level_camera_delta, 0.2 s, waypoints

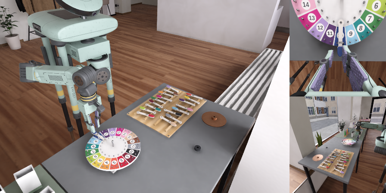R -231 610 685, 0 100 -1, -64 0 -77, 23. Base. Camera 690, 0 55 83, 100 1 0

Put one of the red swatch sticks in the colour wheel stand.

R530489517501498500500 B500500500
